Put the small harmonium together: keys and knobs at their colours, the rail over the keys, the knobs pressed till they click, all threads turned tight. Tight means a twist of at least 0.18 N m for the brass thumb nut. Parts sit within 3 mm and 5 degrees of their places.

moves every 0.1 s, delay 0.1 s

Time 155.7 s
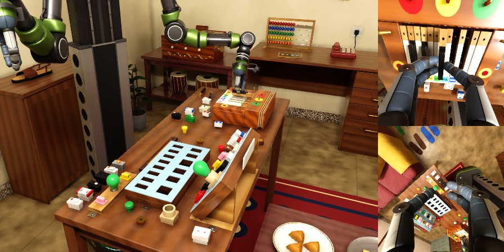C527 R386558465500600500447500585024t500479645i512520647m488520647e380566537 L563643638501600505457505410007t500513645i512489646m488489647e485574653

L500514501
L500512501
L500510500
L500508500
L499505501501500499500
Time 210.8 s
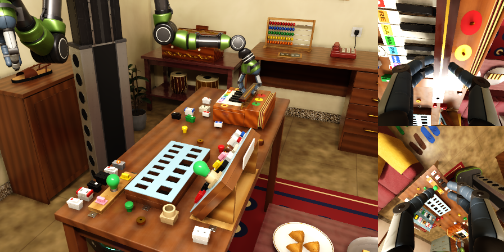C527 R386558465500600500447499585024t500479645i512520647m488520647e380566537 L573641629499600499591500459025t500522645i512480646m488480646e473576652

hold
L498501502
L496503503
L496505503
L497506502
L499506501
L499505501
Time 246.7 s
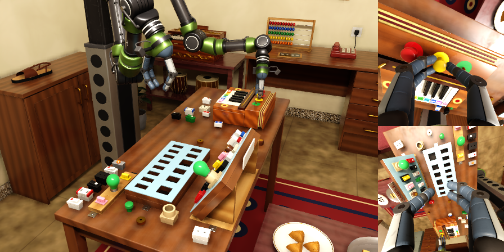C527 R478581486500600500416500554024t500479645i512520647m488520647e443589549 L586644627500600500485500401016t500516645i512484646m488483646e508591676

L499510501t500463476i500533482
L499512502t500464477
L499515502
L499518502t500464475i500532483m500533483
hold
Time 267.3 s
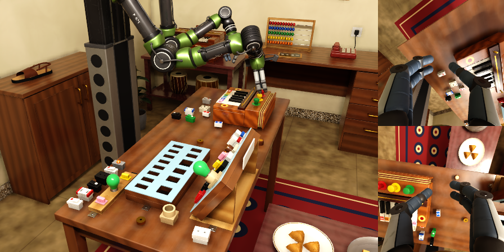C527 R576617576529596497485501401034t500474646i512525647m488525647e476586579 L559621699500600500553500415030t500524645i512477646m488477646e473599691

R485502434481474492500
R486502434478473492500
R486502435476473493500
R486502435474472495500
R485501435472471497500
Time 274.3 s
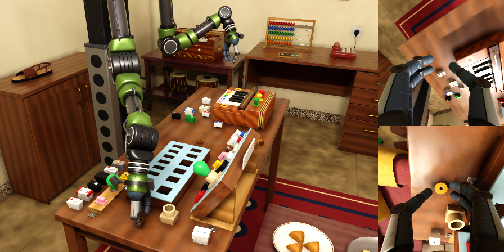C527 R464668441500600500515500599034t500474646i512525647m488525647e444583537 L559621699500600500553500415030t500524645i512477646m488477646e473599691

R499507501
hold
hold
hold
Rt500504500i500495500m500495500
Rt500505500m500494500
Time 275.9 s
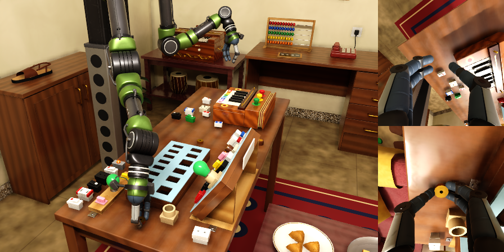C527 R464671441500600500515500599018t500481645i512517647m488516647e444581535 L559621699500600500553500415030t500524645i512477646m488477646e473599691

R499489501t500510496i500491497m500493497 L496502491500501500500t500502500i500498500m500498500
R500478503 L492506479500502500500
R502468513500499500500 L487510464500504500500
R505463527500498500500 L483512454500505500500
R508463541500497500500t500511496i500490496m500492497 L480515446499505500500
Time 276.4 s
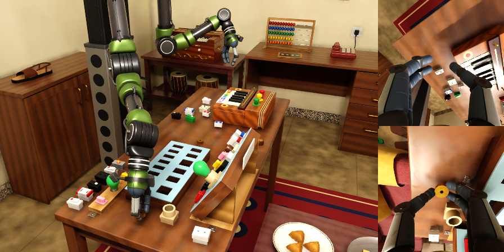C527 R464663443500600500514500599018t500482645i512518647m488516647e443584539 L556623690500600501551501414033t500526645i512475646m488476646e469599690

R511464550500497500500t500512496i500488496m500491497 L479516441499505500500
R512467556500497500500t500514495i500487495m500489496 L479516439499506500500
R513469558500496500500 L479516438499506499500
R512470558501496500500 L479516438499506499500
R512470558501496500500t500513495 L478517438499506500500
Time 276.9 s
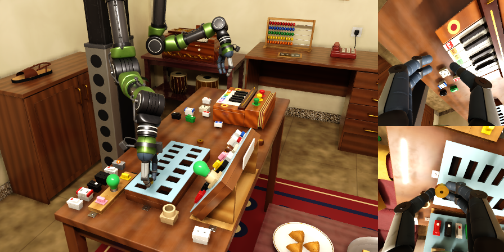C527 R469649465500600499510501600018t500482645i512517647m488516647e439595561 L547630664500600501543501410033t500526645i512475646m488476646e458598692

R512470558501496500500 L478517438499506500500
R513471558501496500500 L478517438499506500500
R513471558501496500500 L478516438499506500500
R512471558501496500500 L479516437499506500500
R512470558500496500500 L479516437499506500500
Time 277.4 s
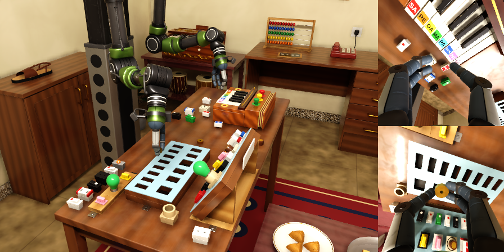C527 R475636490500600499503501600018t500482645i512517647m488516647e434599579 L538638637500600501535501406033t500526645i512475646m488476646e459598698

R512471557501496500500 L479516437499506500500
R512472555501497500500 L479516437498506500500
R511474551501497500500 L478516437498506500500
R509479542 L478516436499506500500
R506484532501498500500 L479516436499506500500
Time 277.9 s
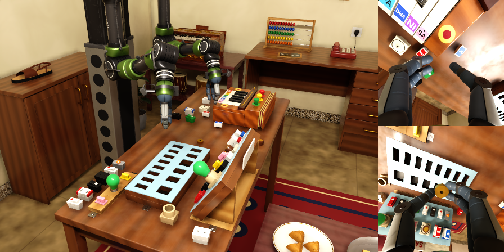C527 R480624514500600499498501600018t500482645i512517647m488516647e427599591 L528645610501600501526500403033t500526645i512475646m488476646e469599694

R504491519 L479515436499506500500
L479515437499505500500
L479516437499505500500
L479517438499506501500
L479518441499506501500
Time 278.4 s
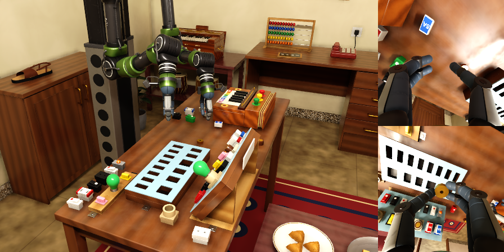C527 R482621520500600500497500600018t500482645i512517647m488516647e424599593 L519652582501600501518501402033t500526645i512475646m488476646e478598679

R499499501 L481519447499505500500
L486519460499504500500
L491518474
L495513487
L497507495
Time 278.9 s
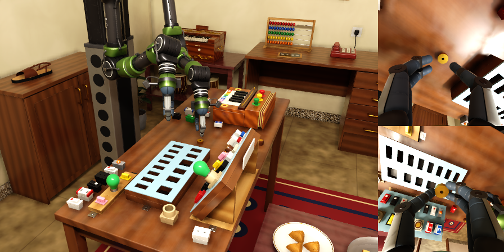C527 R482621520500600500497500600018t500482645i512517647m488516647e424599593 L513661563500600501511501401033t500526645i512475646m488476646e482594662

hold
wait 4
L500499501
hold
L500498501
hold
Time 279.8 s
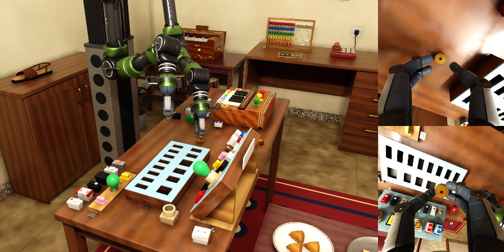C527 R482621520500600500497500600018t500482645i512517647m488516647e424599593 L512662562500600500511500401033t500526645i512475646m488476646e482594660

hold
hold
L500505501
L499512500
L499517501
L499518501
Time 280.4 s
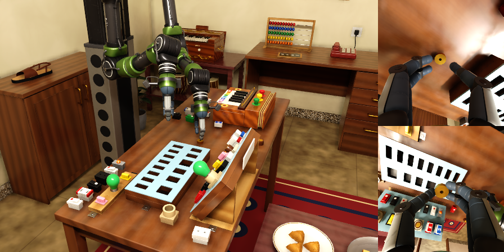C527 R482621520500600500497500600018t500482645i512517647m488516647e424599593 L512664561500600500511500401033t500526645i512475646m488476646e483594660

L499517501
L500513501
L500508501
hold
hold
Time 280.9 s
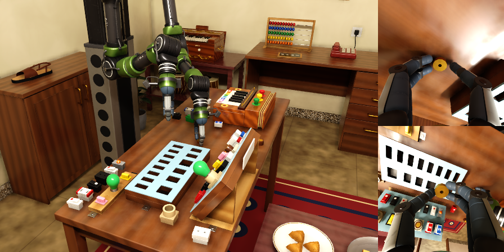C527 R482621520500600500497500600018t500482645i512517647m488516647e424599593 L512670561500600500511500401033t500526645i512475646m488476646e483593658

hold
Lt500496500i500503500m500503500
Lt500495500i500504500m500504500
hold
Lt500495500i500504500m500504500
Lt500495500i500504500m500504500
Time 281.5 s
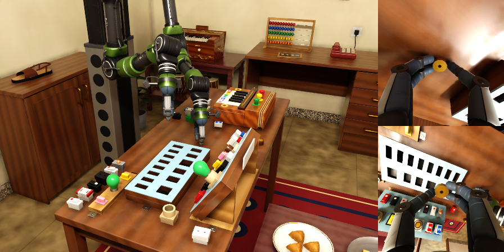C527 R482621520500600500497500600018t500482645i512517647m488516647e424599593 L512671561500600500511500401026t500521645i512479646m488479646e483593658

Lt500495500i500504500m500504500
Lt500498500i500504500m500504500
Li500500501m500501500
Lt500494498i500503499m500504499
Lt500488495i500507497m500508497
Lt500485494i500510496m500510496
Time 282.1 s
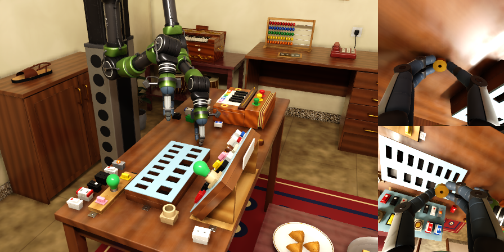C527 R482621520500600500497500600018t500482645i512517647m488516647e424599593 L512671561500600500511500401020t500518646i512481647m488481647e483593658

Lm500511496
Li500510496
Lm500511496
hold
Li500510497
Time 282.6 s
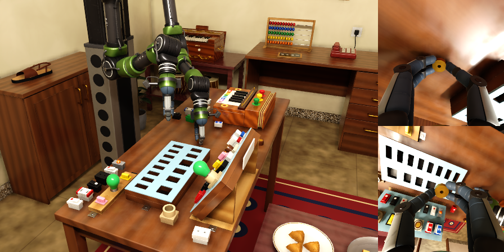C527 R482621520500600500497500600018t500482645i512517647m488516647e424599593 L512671561500600500511500401017t500516645i512482646m488482646e483593658

hold
R504500505499497500500 L499493501
R512501512500493500500 L499483501
R523503521500488500500t500512496i500486495 L501470503
R533504531500482499500 L505459508500499500500
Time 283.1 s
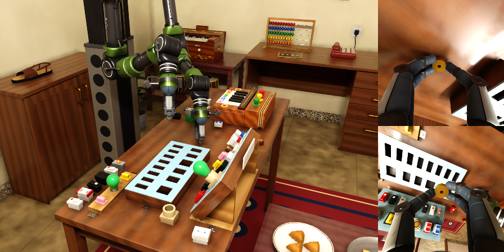C527 R483622521500600500494500600018t500482645i512517647m488516647e424599593 L512669561500600500511500401017t500516645i512482646m488482646e483593659

R541506538500478499500 L514454517500496500500
R546507543500475499500 L524455527500492500500
R549507545500474500500 L532462537501489500500
R551507546500473500500 L538472543501487500500
R551508545500473499500 L541480547501486500500
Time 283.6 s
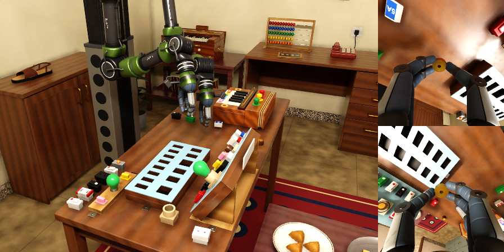C527 R503625538499600500459500591018t500482645i512517647m488515646e424599590 L521650571500600500521500402017t500516645i512482646m488482646e482596668

R550508545501473499500 L543485548500486500500
R550508545501473499500 L543486548500485500500
R550507545501473499500 L543487548500485500500
R551507545501473499500 L543487548501485499500
R551507545500473499500 L543487549501486499500
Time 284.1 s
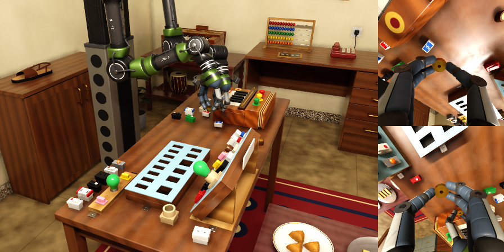C527 R523628555499600500429500570018t500482645i512517647m488515646e431599588 L538644589500600499540500408017t500516645i512482646m488482646e482598676

R549508544500473499500 L543487549501486499500
R547507542500474499500 L543487549500485500500
R541506537501478499500 L543487548500485500500
R533504530501482499500 L543487548500485500500
R522503520501488499500 L542487546501486499500
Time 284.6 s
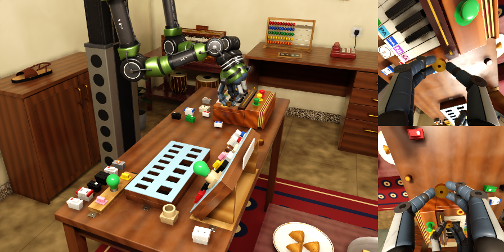C527 R545632574500600499407500538018t500481645i512517647m488515646e445598587 L558638610500600499559500419017t500516645i512482646m488482646e483598680

L540487544501487499500
R503500503 L534489539501488499500
L527491531501491500500
L518493521501494500500
L509496511t500488496m500512496
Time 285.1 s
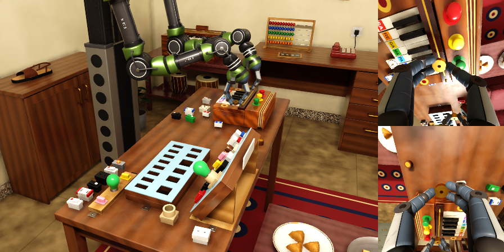C527 R551633579501600500404500528018t500481645i512517647m488515646e449597588 L575634628500600500573500432017t500516645i512482646m488482646e488597681

R499499500
L500499501500499499500
hold
hold
hold
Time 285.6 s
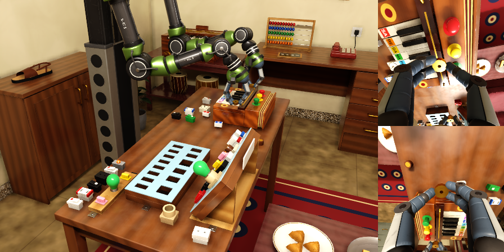C527 R551633579501600500404501528018t500481645i512517647m488515646e449597588 L577633631500600500575500434017t500516645i512483646m488482646e489597681

hold
L498499499
R499500499 L498500499
hold
hold
hold
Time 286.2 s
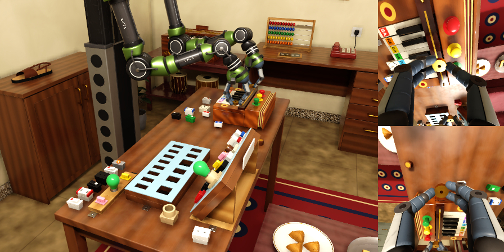C527 R551633578501600500404501528018t500481645i512517647m488515646e449597588 L577633631500600500575500434017t500516645i512483646m488482646e489597681

L499498500
R499495500e502496500 L499494500e502496499
R499487500e502488500 L499487500e502488499
R499478500e502480500 L499478500e502480499
R498470501e503475500 L499471500e502475499
R498468501e503474500 L498468500e503474499
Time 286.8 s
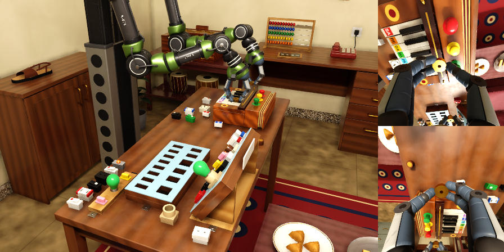C527 R551628578501600500404501528018t500481645i512517647m488515646e449594588 L577628631500600500575500434017t500516645i512483646m488482646e489594681

R499471500e503474500 L498471500e502474499
R499474500e502474500 L499473500e502474499
R499474500e502474500 L499473500e502474499
R499474500e502474500 L499474500e502474499
R499475500e501474500 L499475500e501474499
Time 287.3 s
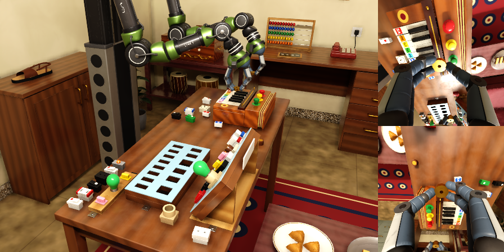C527 R551616578501600500404501528018t500481645i512517647m488515646e449583588 L577616631500600500575500434017t500516645i512483646m488482646e489583681

R498480500e500474500 L499480500e500474500
R498488500e500482500 Le500482500
hold
hold
L499498501
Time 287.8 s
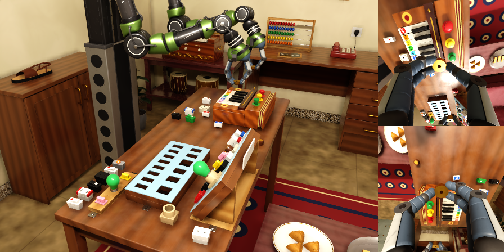C527 R550610578500600500404500528018t500481645i512517647m488515646e449574588 L577610631500600500575500434017t500516645i512483646m488482646e489574681

hold
hold
hold
B500503501
B500514503
B500529506
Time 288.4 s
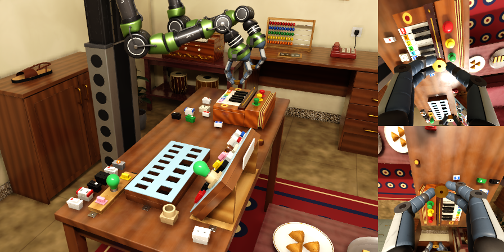C527 R551610579501600500404501528018t500481645i512517647m488515646e449574588 L577609631500600500575500434017t500516645i512483646m488482646e489574682

B499541508
B499545509
B499541509
B499530507
B500514503
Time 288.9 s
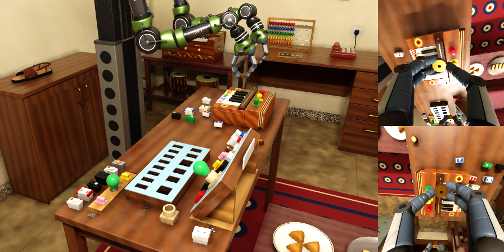C527 R562610605500600499403501525018t500481645i512517647m488515646e459574610 L586610658500600499578500437017t500516645i512483646m488482646e496574705

R495500490501500500500 L495497489
hold
hold
hold
hold
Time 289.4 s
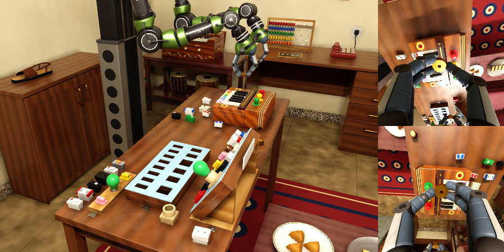C527 R561610602500600501403500525018t500481645i512517647m488515646e460574610 L586609656501600501577500437017t500516645i512483646m488482646e497574705

hold
hold
hold
hold
hold
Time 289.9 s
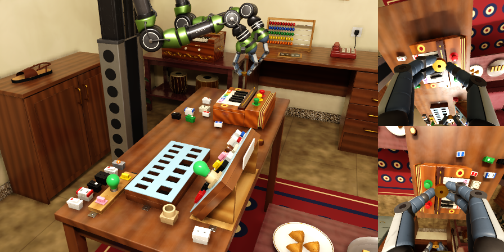C527 R562610606500600500403500524018t500481645i512517647m488515646e460574611 L587610659500600500578500437017t500516645i512483646m488482646e496574706

hold
hold
R499509502500499500500i500486494m500490496 L499509503500499500500
R499521502500498500500 L500521503500498500500
R499536502500497500500 L500536502500497500500
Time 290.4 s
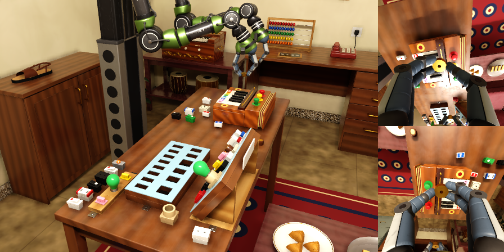C527 R562610605500600500403500524018t500481645i512517647m488515646e460574610 L586610658500600500578500437017t500516645i512483646m488482646e496574705

R500546502500496500500 L500546502500496500500
R500552503500495500500 L500553503500495500500
R500552503500495500500 L500553504500495500500
R500544503500496499500 L500544503t500489496i500511496
R499532502 L499532502499498499500
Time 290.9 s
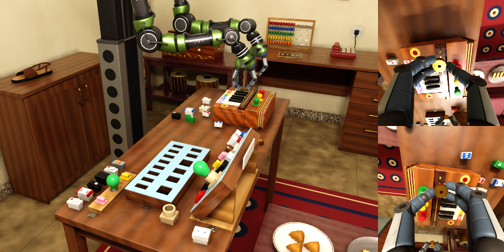C527 R562630606499600500402499518018t500481645i512517646m488515646e458574610 L587630659500600500581501442017t500516645i512483646m488482646e495574706

R499519501 L499518501
R499509501 L499509501500499499500
hold
R499500500
hold
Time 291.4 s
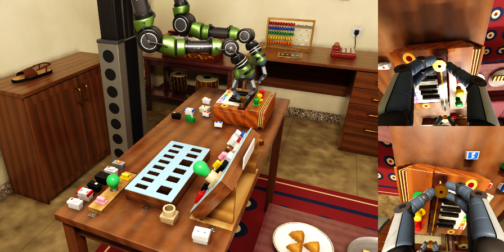C527 R562639606500600500401500516018t500481645i512517646m488515646e459574610 L587639660500600500583500444017t500516645i512483646m488482646e494574707

hold
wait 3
R499503499500499500500 L498504500
R499508499 L497508500
R499510499 L497510500
R499510499 L498509500
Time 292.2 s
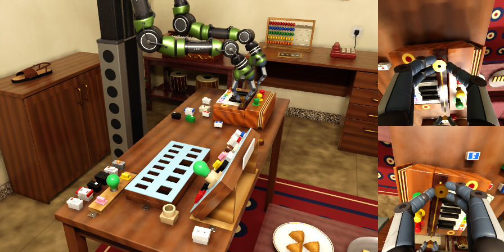C527 R562640606500600500401500516018t500481645i512517646m488515646e459574610 L587640660500600500583500444017t500516645i512483646m488482646e494574706

R500508499 L499508500
R499507500 L499507500
R499506500 L499507500
R499506501 L499506500
L499504500
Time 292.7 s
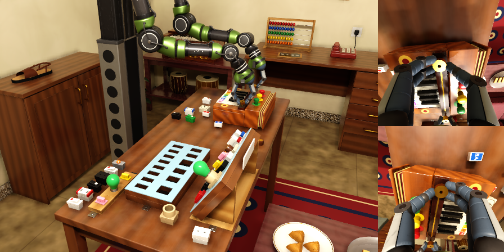C527 R562644606500600500401500516018t500481645i512517646m488515646e459574610 L587644660500600500583500444017t500517645i512483646m488482646e495574706

hold
hold
R499500500500519501500 L499501500500518501500
R499500500500537501500 L498501500500537501500
R499500500500553500500 L498501500500553500500
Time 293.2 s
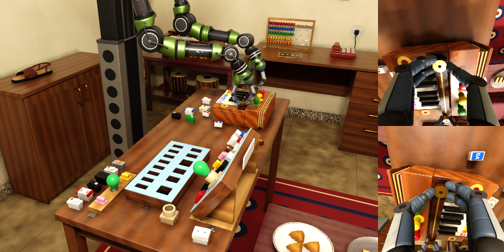C527 R562645606500600500402500520018t500481645i512516646m488515646e460574610 L587645659500600500580500440017t500517645i512484646m488483646e495574706

R499500500499561500500 L498501500499561500500
R499500500499565500500i500488495m500492497 L498500500499565500500
R499500500499567500500 L498500500499567500500i500509497m500511496
R499500500499567500500 L498500500499568500500
R499500500499567500500 L497500500499568501500
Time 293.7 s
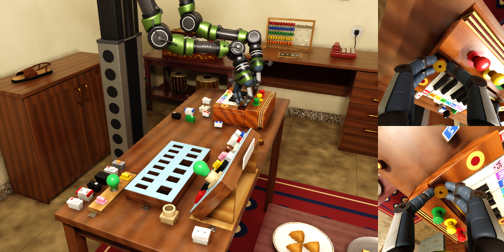C527 R563645606500600501453499588018t500481645i512516646m488514646e470571613 L586645659500600501506501400017t500517645i512484646m488483646e505572704

R499500500499567501500 L497500501499568501500
R499499500499567501500 L497500501500568501500
R499499499500567501500 L498500501500568501500
R499499499500567501500 L498500502500567501500
R499500500500567501500 L498500502500567501500
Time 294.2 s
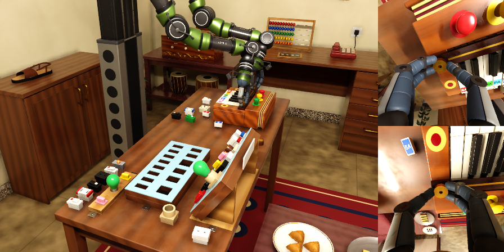C527 R563646606501600500549499587018t500481645i512516646m488514646e489562615 L586645659501600500418501442017t500517645i512484646m488483646e522564698

R499500500501567501500 L498500502501567501500
R499499500501567501500 L498500502501567501500
R498499500501567500500 L498500502501567501500
R499500500501567500500 L499500502501568501500
R499500500501567500500 L499500503501568500500
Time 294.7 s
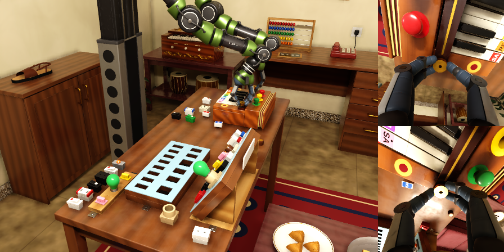C527 R562646606500600499600500505018t500481645i512516646m488514646e501553609 L586646660501600499407501537017t500518645i512484645m488483646e529558689

R499500500501568500500 L499500503501568500500
R499500500501568500500 L500501502501567499500
R499500500501567499500 L500501502502567499500
R499500500501567499500 L500501502501568499500
R499500500501567499500 L500501502501568499500
